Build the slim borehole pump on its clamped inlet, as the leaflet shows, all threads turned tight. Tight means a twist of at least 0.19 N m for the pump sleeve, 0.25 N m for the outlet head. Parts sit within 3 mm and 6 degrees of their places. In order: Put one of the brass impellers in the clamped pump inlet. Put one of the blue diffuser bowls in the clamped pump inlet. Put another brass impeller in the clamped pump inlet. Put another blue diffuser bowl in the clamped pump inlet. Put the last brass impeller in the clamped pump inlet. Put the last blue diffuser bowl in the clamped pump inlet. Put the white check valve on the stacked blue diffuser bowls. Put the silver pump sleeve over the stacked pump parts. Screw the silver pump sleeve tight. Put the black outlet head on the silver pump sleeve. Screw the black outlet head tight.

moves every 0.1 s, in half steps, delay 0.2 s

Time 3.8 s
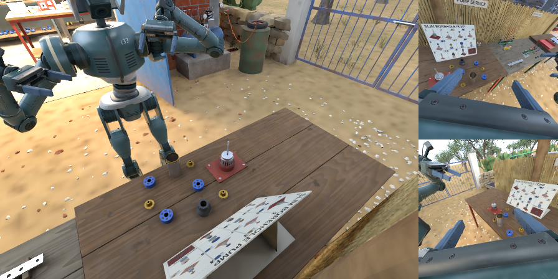C543 R374577399597525502504494400110e289629418 L447565439491552415400494507110e506583511

hold
L504512495503500500500
L507530488506500499495
L513550477508500499500
L518568471510500497496
L522582466512500497500
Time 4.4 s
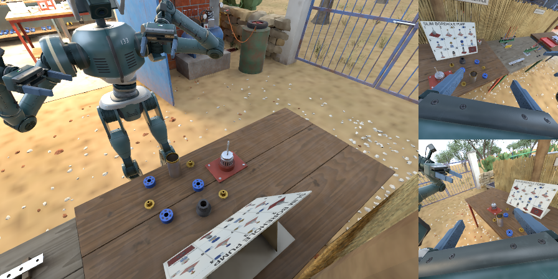C543 R374577399597525502504494400110e289629418 L448569437491554416400494507105e506584511

L524592463514500498496
L525594461514500498500
L525594461515500497496
L525594461517500498500
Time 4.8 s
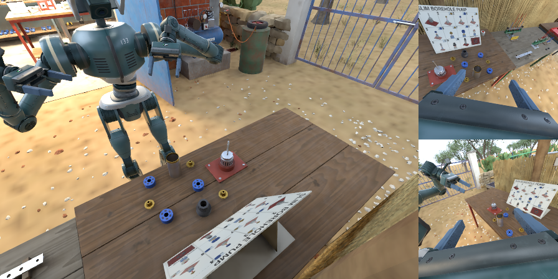C543 R374577399597525502504494400110e289629418 L453587430492562422400495507097e505593514

L525594461517500498496
L527592463515500497500
L525592461515500497496
L525594461514500498500
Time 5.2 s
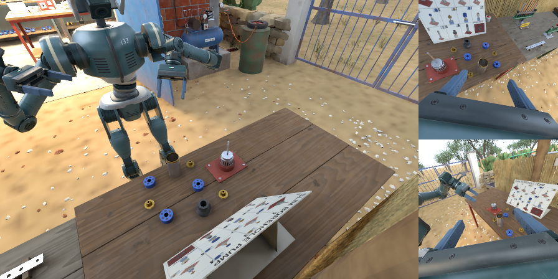C543 R374577399597525502504494400110e289629418 L458607421493571430400496507089e503601514

L525594461514500498496
L527594463515500497500
L525592461515500497497
L527592460514498498500
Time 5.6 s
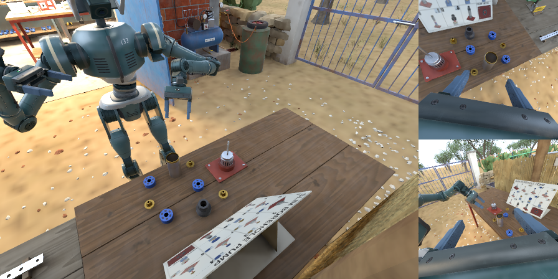C543 R374577399597525502504494400110e289629418 L463627413494578438400497507081e501608511

L527592460514498498497
L524588466512500497500
L522580469510500497500
L518570474508500499500
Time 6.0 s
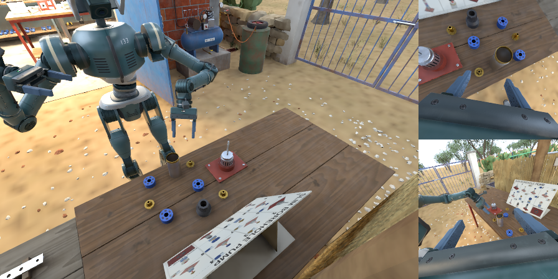C543 R374577399597525502504494400110e289629418 L468647405495585447400498506075e497614505

L515558478508500499497
L510546485508500499500
L506534492507500498500
L504520498504500498500
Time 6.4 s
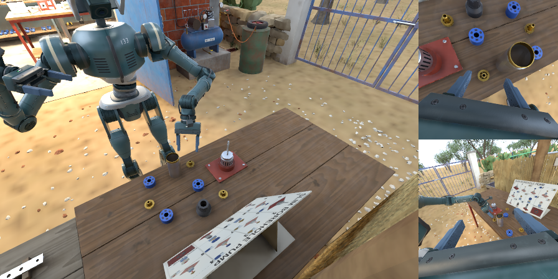C543 R374577399597525502504494400110e289629418 L472662399496588453400499506072e493618499

hold
hold
hold
hold
L500512497502498501492
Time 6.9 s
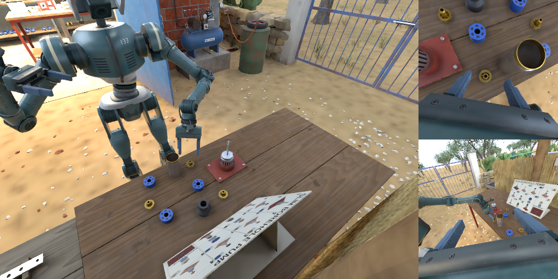C543 R374577399597525502504494400110e289629418 L473665399497590456400500507072e492619497

L502526494503498500479
L503540492
L505544494500500500482
L502544494
L501538496498500499494
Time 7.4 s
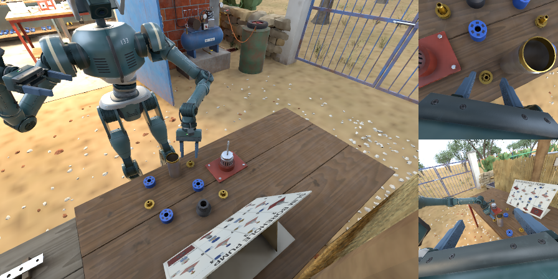C543 R374577399597525502504494400110e289629418 L473670398498590457400500506051e490621496

L500530500
L502520501
L500510500
hold
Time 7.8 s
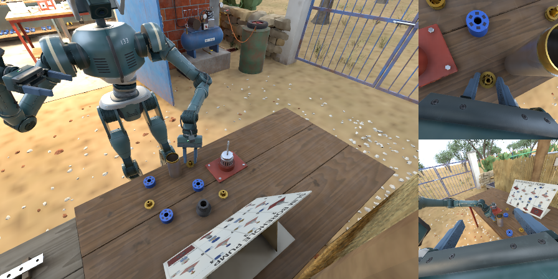C543 R374577399597525502504494400110e289629418 L473678397498590457400500506037e488623496

hold
L500498500500500500472
hold
hold
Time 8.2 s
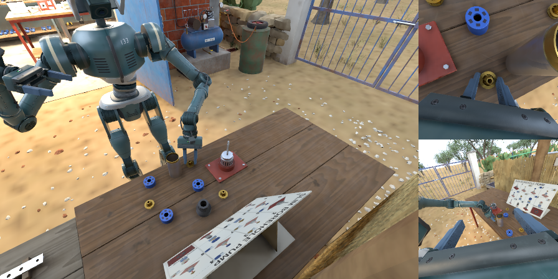C543 R374577399597525502504494400110e289629418 L473680397498590456400500506037e488624496

hold
hold
hold
hold
